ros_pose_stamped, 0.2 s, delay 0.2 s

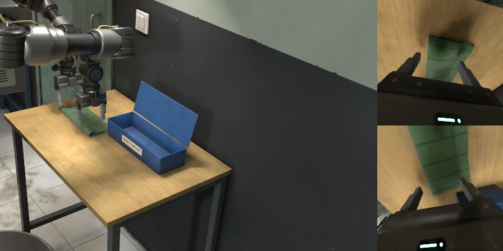R 436 16 54, 0 0 -100, 100 6 0, 92. L 424 202 55, 1 -14 -99, 100 7 0, 92. Base. Camera -240 -1473 934, 55 69 -48, 81 -57 10
right_pose: {position: {x: 0.4364, y: 0.0164, z: 0.0536}, orientation: {x: 0.684, y: 0.729, z: 0.001, w: 0.001}}
right_gripper: {position: 0.0923}
left_pose: {position: {x: 0.4244, y: 0.2015, z: 0.0547}, orientation: {x: 0.682, y: 0.728, z: -0.047, w: 0.050}}
left_gripper: {position: 0.0917}
base: {forward: 0.0000, left: 0.0000, turn_left: 0.000}

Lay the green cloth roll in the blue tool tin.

right_pose: {position: {x: 0.4365, y: 0.0164, z: 0.0186}, orientation: {x: 0.684, y: 0.729, z: 0.007, w: 0.005}}
left_pose: {position: {x: 0.4221, y: 0.2018, z: 0.0193}, orientation: {x: 0.682, y: 0.728, z: -0.043, w: 0.055}}
base: {forward: -0.0001, left: 0.0000, turn_left: 0.000}
